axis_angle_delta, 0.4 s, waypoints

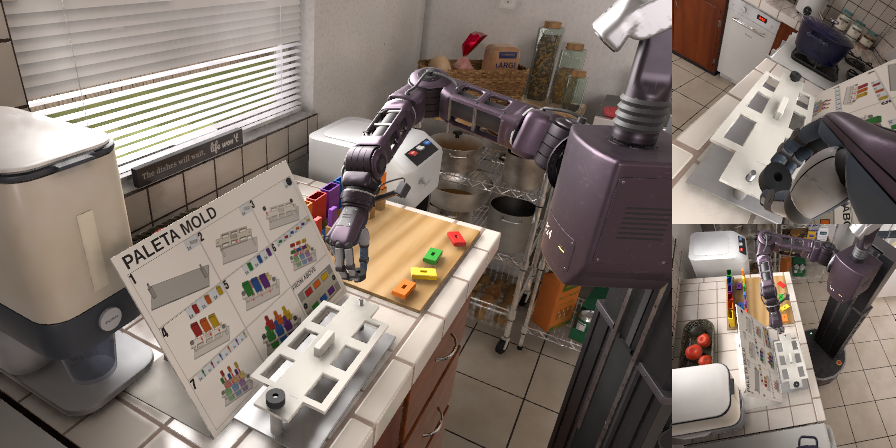R 443 -42 118, -21 13 -97, 55 84 0, 20, tips 13 23 104, 20 56 105, 5 55 105, -8 34 48, -18 34 44. Base. Camera 473 739 643, 2 -88 -48, -100 -4 3

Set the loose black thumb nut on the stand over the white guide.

position: -0.4 1.3 0.3; rotation: 0.01 0.01 1.00 16.9; gripper: 0.6; thumb: 0.1 2.0 -0.6; index: -0.1 -1.1 -0.3; middle: 0.0 -1.1 -0.4; ring: 0.0 0.0 0.0; little: 0.0 0.0 0.0
base: 0.0 0.0 0.0
